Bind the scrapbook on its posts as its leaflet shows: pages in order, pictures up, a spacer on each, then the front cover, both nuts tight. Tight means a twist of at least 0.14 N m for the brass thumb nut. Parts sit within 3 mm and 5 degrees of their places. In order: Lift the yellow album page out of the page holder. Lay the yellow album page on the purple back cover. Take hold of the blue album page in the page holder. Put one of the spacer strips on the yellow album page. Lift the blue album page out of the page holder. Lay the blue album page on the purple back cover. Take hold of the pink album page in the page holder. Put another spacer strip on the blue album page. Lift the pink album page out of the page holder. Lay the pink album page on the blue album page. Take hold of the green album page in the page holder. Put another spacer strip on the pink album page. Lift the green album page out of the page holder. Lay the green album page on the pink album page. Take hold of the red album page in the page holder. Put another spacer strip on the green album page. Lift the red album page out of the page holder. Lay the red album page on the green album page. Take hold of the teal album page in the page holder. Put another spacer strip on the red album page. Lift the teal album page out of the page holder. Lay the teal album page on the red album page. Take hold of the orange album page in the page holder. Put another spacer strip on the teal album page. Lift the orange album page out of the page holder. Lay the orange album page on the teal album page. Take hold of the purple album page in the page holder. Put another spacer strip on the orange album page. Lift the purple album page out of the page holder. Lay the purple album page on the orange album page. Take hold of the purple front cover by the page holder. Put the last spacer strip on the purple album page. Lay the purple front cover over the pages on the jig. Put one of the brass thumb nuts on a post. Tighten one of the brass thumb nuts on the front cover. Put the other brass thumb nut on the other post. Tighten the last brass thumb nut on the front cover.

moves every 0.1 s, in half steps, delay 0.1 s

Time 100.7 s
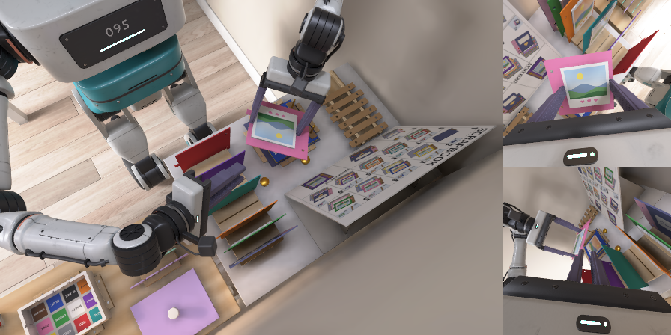C571 R501657300554555564492579439017e392640274 L523674339483596479402485512107e552622424

R518516420427446490500 L532568554530424488500
R519514417427446488500 L525566548526432490500
R520516421431450489500 L520560539520448492500e500506496
R518524426438456490500e556454532 L512554525515466494500
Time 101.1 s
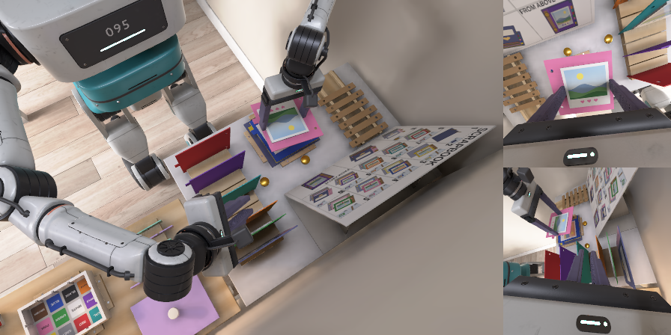C571 R505661281536582544534532412017e415624283 L530690351499600497411497455107e552624425

R515528440450464494500e536470525 L505540513507480497500
R512530459466476496500 L501528504
R508532477481488497500 L500516500
R503528490490496497500
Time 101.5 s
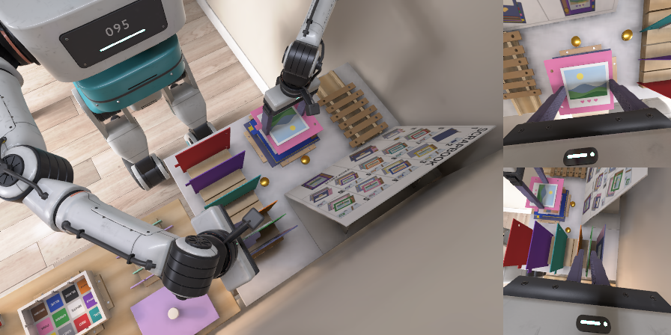C571 R508666272532590529552509415017e420620286 L531697353500600500415500447107e552625424

R501516497
R500506500
hold
hold
R500508500 L500502500
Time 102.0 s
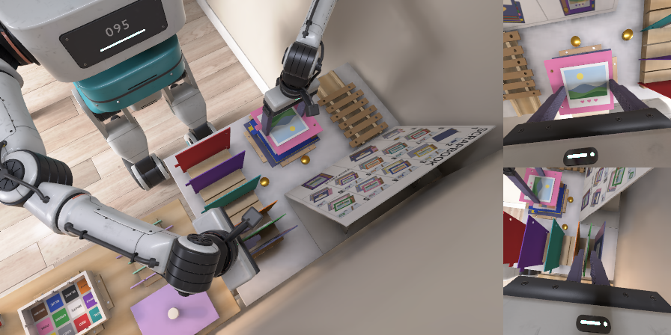C571 R508669271533591526553506415017e419622285 L531697352500600500415500447107e552625424

R500520500 L501508502503498501500
R498538501 L501518502
R497550503 L500528500
R499554503 L500542500
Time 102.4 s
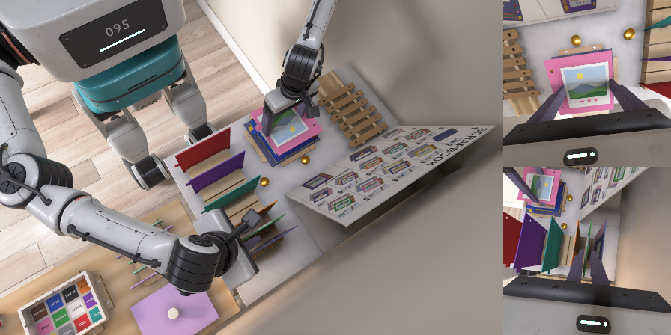C571 R508674271533591526552506415017e418625284 L531699353500600501415500447107e552626424

R499550503 L500550500
R498536501 L500538500
R498520501 L500522500498500501510
R500508500 L500508500497500499509
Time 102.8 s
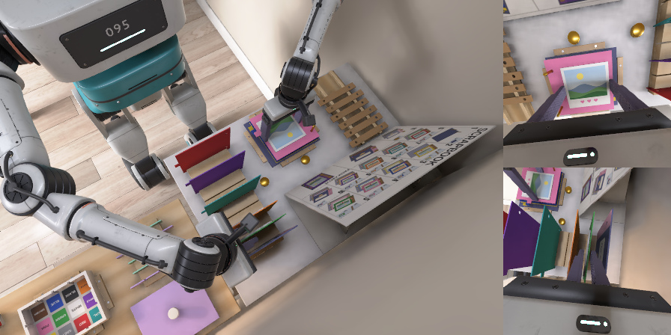C571 R507684272533591526552506415017e416631283 L531708353499600501415500447107e552629423

L500502500
L500500500500500500500
R501500502
hold
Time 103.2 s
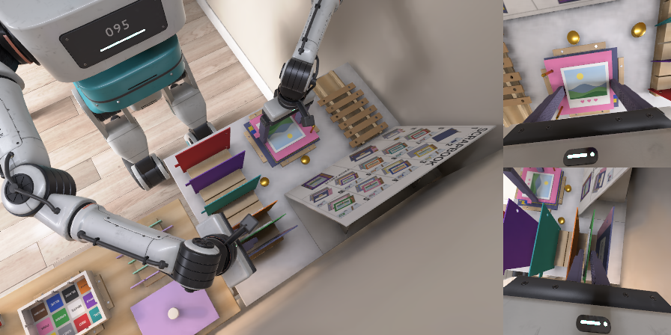C571 R507685272533591526552506415017e416631283 L531709353500600500415500447116e552629423

hold
R500500500500500500483
hold
hold
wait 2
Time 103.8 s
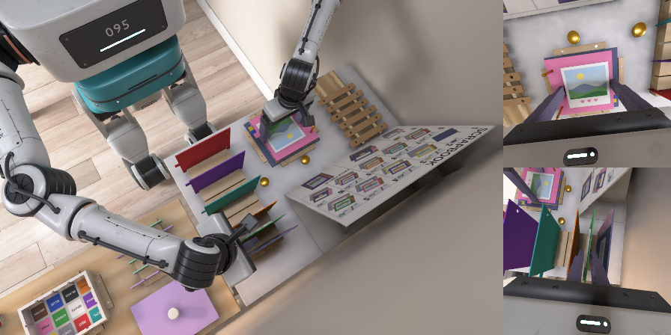C571 R507685272533591526552506415011e416631283 L531709353500600500415500447116e552629423

hold
hold
hold
R500500500497500497500 L500488500
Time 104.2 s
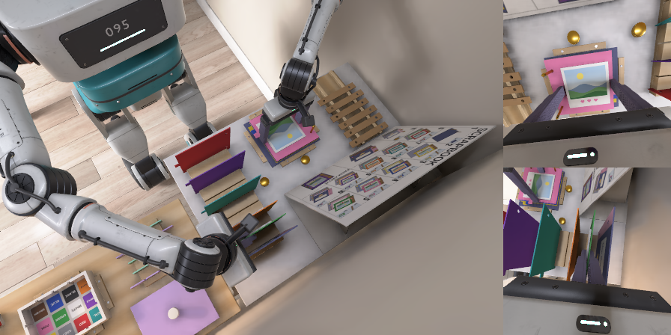C571 R507685272533591527553506415005e417631283 L531709353500600500415500447116e552629423

R497500503492500497500 L500472500500498500496
R496500506491500495500 L506456504500492500500
R497498503493500494500 L518446512499484503483
R498492501e488492492 L534450525496466506500
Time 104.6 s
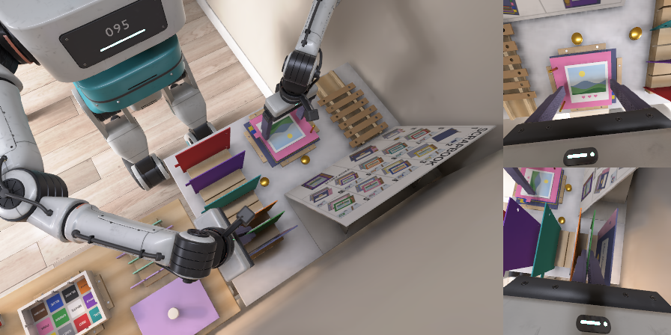C571 R507685273535591523553501415005e413632281 L532702353499600500418499443102e552628425

R500480500 L551460538492448507481
R500462500 L567478551488430507500
R500448500 L581494558486418508481
R500434500 L587500562485414506500
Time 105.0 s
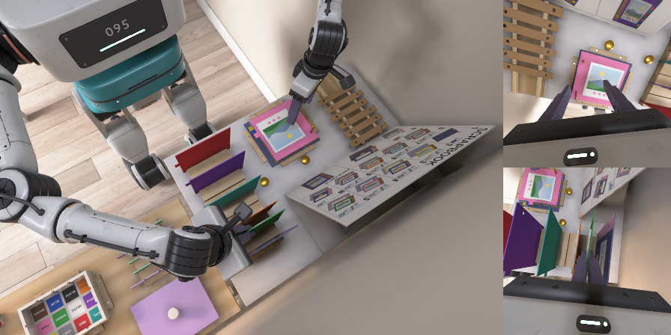C571 R507679273536591523553500415005e411630280 L544695362496600491450490414069e549626441

R500424500 L590500564484414504481
R500420500 L591502563484414502500
R501422502 L589504562485416500488
R500422500 L578512555488428496500e464506551
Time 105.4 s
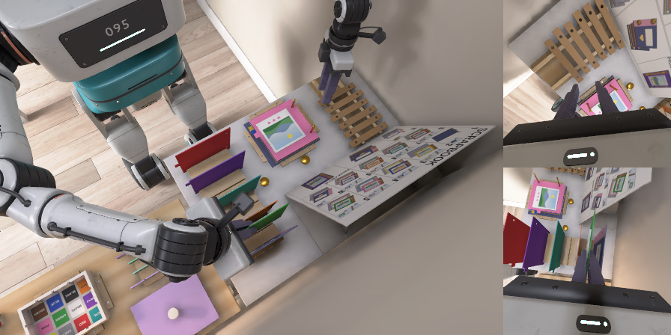C571 R507663273536591522553500415005e413622281 L564695376503598478513478403032e540628461

R500424500e516448518 L563522544490442495497e473508534
R500432500 L541532529494462496500
R500440500 L523536515497478497500
R502458499 L509534507
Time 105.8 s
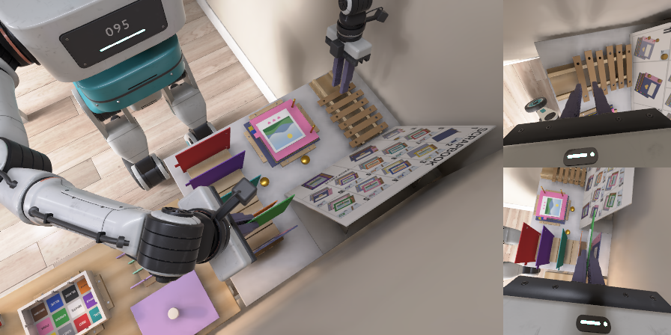C571 R506647273536591522553500415005e416612285 L576701385514596475547471417027e534629469

R502474499 L503522501
R500488500 L500512500
L500504500500500500500
hold
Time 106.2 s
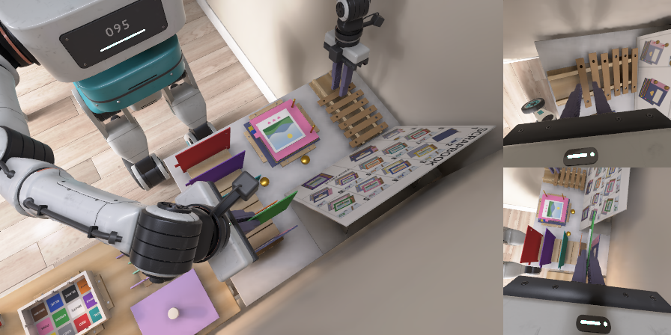C571 R507642273536591522553500415005e419608288 L576705385515596475549471418027e534628469

hold
L498508501
L496516501500498500500
L496522501
L498524501500498500500
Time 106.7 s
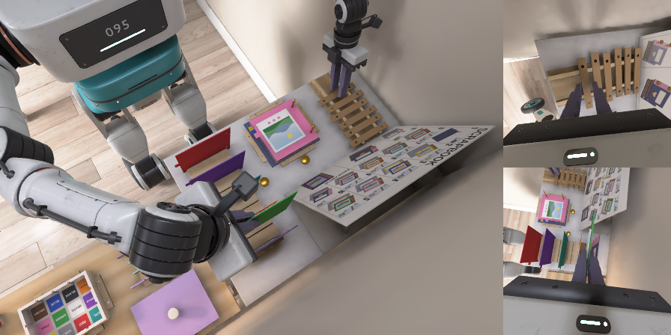C571 R507642273536591522553500415005e419608288 L576707385515596475550471419027e534628469

L498520501
L500510500
L499504503
L498502505503500501500
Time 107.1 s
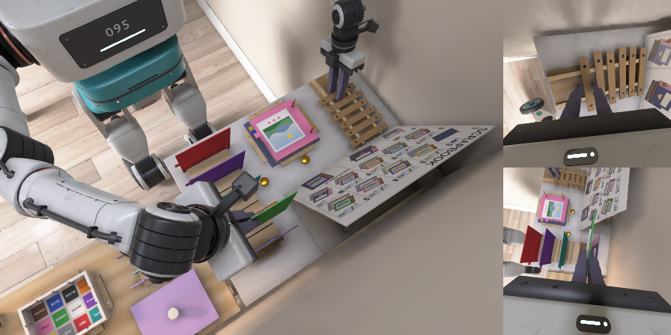C571 R507642273536591522553500415005e419608288 L576711385515596475551471419027e535628468

L498500505514500507500
L499498503526500516500
L501496497531500520500
L499496498531500520500
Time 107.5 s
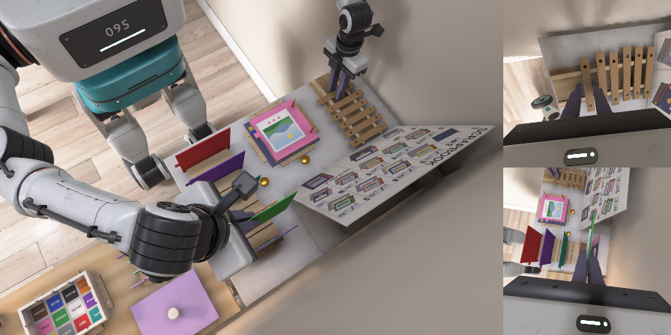C571 R507642273536591522553500415005e419608288 L575711386508599488552486416027e538629463

L500496500520500512500
L500498500508500503500
hold
hold
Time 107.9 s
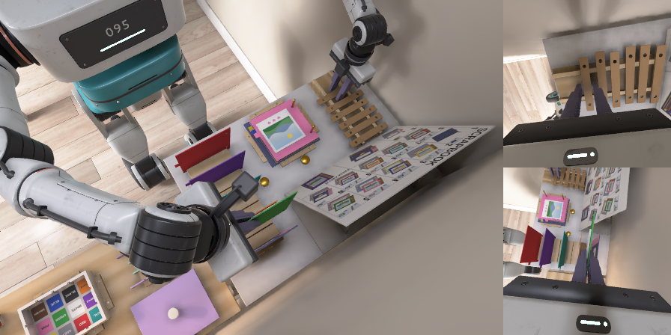C571 R507642273536591522553500415005e419608288 L575710386500600500553500415027e544629453

hold
L500500500500500500483
hold
hold
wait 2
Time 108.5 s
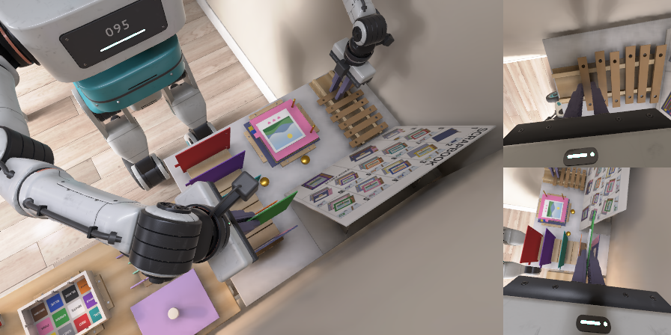C571 R507642273536591522553500415005e419608288 L575710386500600500553500415019e545629453

hold
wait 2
R497500508507506502500 L500490500
R495500519517514504500 L500478500
R490498534530524505500 L494464496500508500500
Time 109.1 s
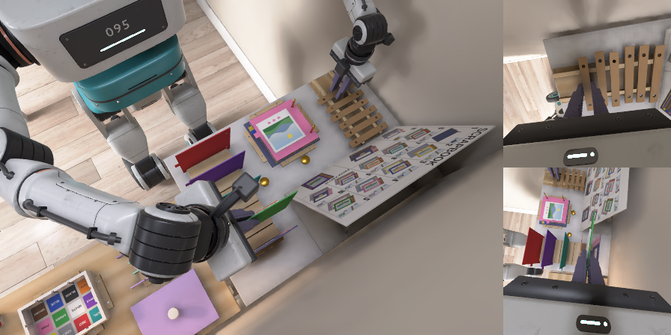C571 R506642275536590524550504413005e418608287 L575709386500600500553500415019e544629453

R486498546544532508500 L488456492500518500500
R482500559558540510500 L478456483500536500500
R481500566566546510500e439556460 L467460472501552502500
R480508568568548510500 L456472464501568502500
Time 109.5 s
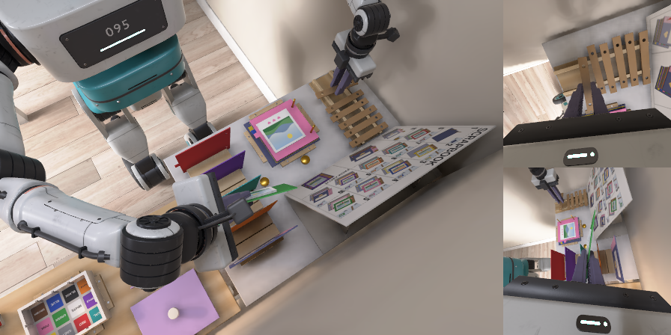C571 R503642286540580545524538411005e413614283 L572700383500600500535500406019e544628454

R481516568569548511500 L450480460500578500500
R483528567569550511500 L449486458500582500500
R484536562569548511500 L448486456500582500500
R483538556562542510500e411580492 L446486457501582502500e514488464
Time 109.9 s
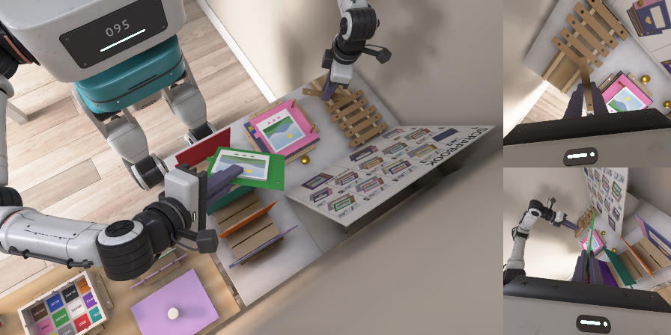C571 R499647300555556562490578438005e396631275 L561695374500600500477500403019e546628449

R488534546552536507500e423562500 L448486456501582502500
R492526533539528506500 L454492460500574500500
R495516519525516503500 L459502467500564500500
R497508510512506502500 L472512477498546501500
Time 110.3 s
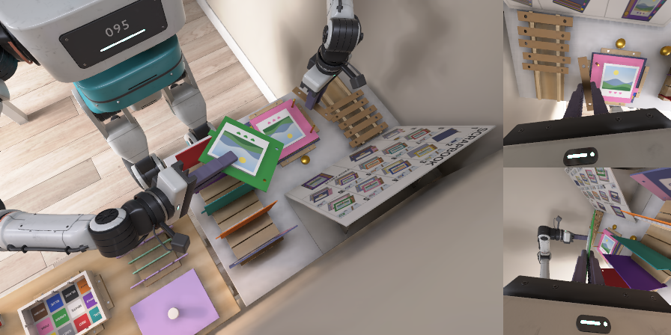C571 R497653309568537563474593473005e379645274 L550693365500600501427501432019e549625441

R499504503503502501500 L482520486498528501500
L491520493501514502500
L497516497
hold
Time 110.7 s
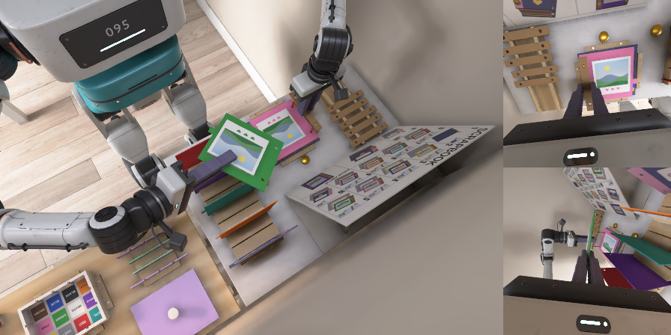C571 R497654309569536563473593476005e377647274 L547697362500600501415500447019e550626437

L501504502499500498500
hold
L500500500
hold
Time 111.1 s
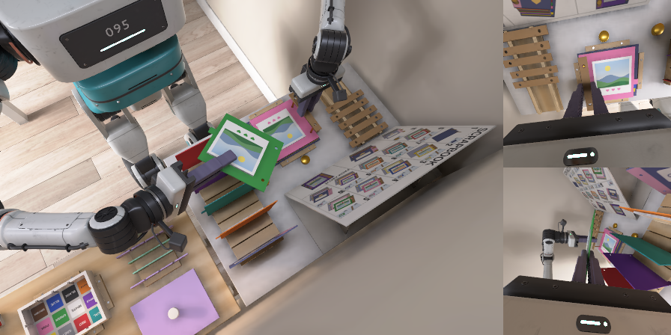C571 R497654309569536563473593476005e377647274 L547698362500600500415500447019e550626437

L500502500
L501506502498500501500
L499514503
L499522503
L500536500
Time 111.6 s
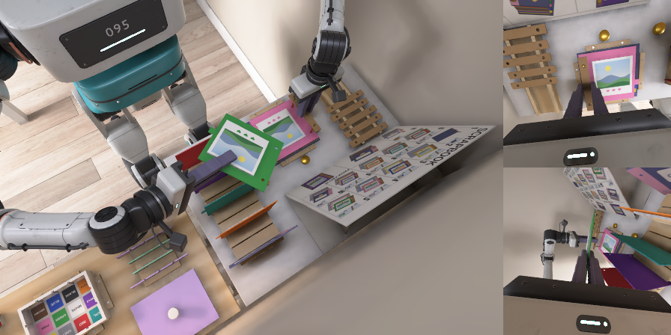C571 R497654309569536563473593476005e377647274 L547700363500600499415500447019e550627438

L500546500
L500538500
L500522500500500500510
L500508500500500500507
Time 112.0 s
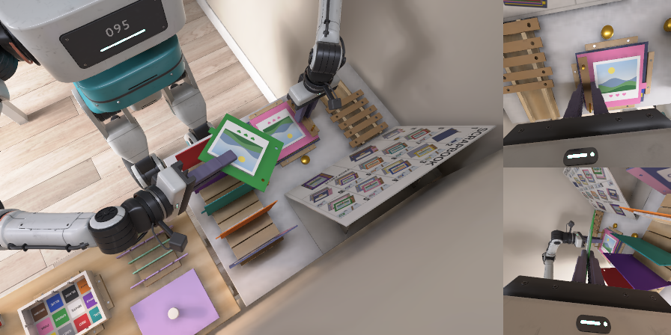C571 R497654309569536563473593476005e377647274 L547708363500600500415500447019e550629437

hold
hold
hold
hold
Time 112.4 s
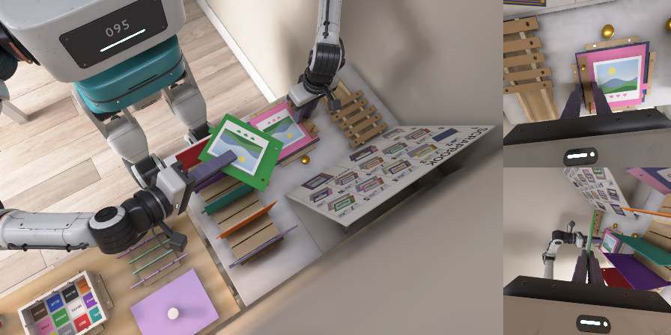C571 R497654309569536563473593476005e377647274 L547709363500600500415500447026e550629437

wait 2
L500490500500500500504
L499474498500502500518
L498452494498504501500
L494432490496508501540
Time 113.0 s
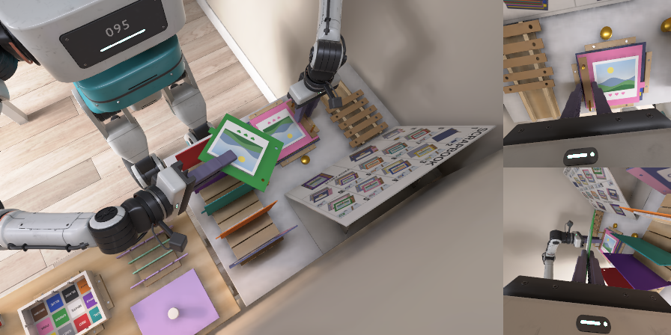C571 R497654309569536563473593476005e377647274 L547705363500600500415499448030e550629437

L485414478494518502500
L477402464491530504529e502470484
L469398450487540505500
R501500502 L462398442483546507527
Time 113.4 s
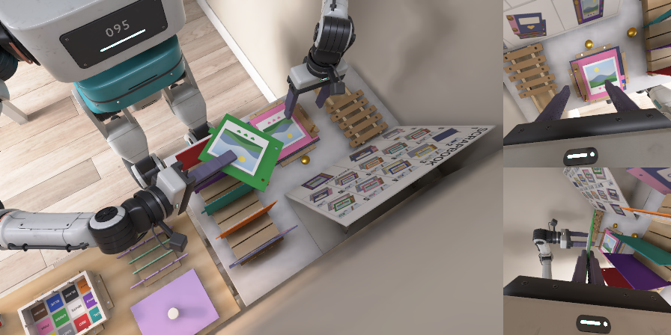C571 R497654309569536563473593476005e377647274 L543685356497600493407495464091e550624436

R507502508 L456402438481548507500
R517508515 L454408438481550507514
R530516527 L444426440481552507500
R543522537 L436448441481550507500
